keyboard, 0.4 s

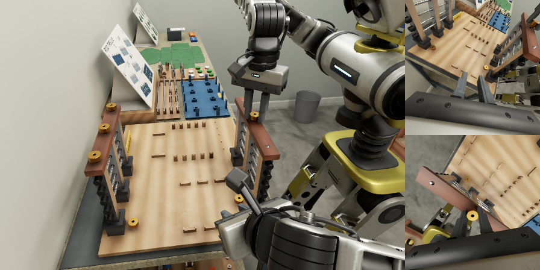R 122 316 540, 0 100 0, -85 0 52, 24. L 57 393 313, -22 63 75, 93 -10 36, 24. Base. Camera 1419, 0 57 82, 100 1 0

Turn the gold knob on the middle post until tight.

R> e46 x9
